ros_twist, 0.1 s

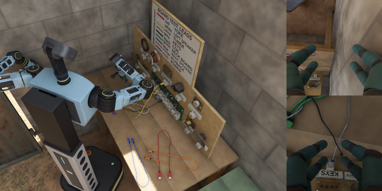R 509 -97 125, 29 -12 -95, 39 92 0, 24, tips 18 -20 131, 19 20 132, -19 21 131, -19 -21 131. L 243 435 197, 42 -23 -88, 50 87 1, 65, tips 19 40 131, 19 -41 131, -19 -41 131, -19 40 131. Base. Camera -553 -729 1318, 60 28 -75, 42 -91 0

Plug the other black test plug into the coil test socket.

right_twist: {linear: {x: 0.024, y: -0.019, z: -0.049}, angular: {x: -0.12, y: -0.44, z: 0.53}}
right_gripper: {position: 0.011}
right_thumb: {thumb_x: 0.000, thumb_y: 0.032, thumb_z: -0.001}
right_index: {index_x: 0.000, index_y: -0.027, index_z: -0.001}
right_middle: {middle_x: 0.000, middle_y: -0.028, middle_z: -0.001}
right_ring: {ring_x: 0.000, ring_y: 0.027, ring_z: -0.001}
left_twist: {linear: {x: 0.000, y: 0.000, z: 0.000}, angular: {x: 0.00, y: 0.00, z: 0.00}}
left_gripper: {position: 0.065}
left_thumb: {thumb_x: 0.000, thumb_y: 0.000, thumb_z: 0.000}
left_index: {index_x: 0.000, index_y: 0.000, index_z: 0.000}
left_middle: {middle_x: 0.000, middle_y: 0.000, middle_z: 0.000}
left_ring: {ring_x: 0.000, ring_y: 0.000, ring_z: 0.000}
cmd_vel: {linear: {x: 0.000, y: 0.000}, angular: {z: 0.00}}
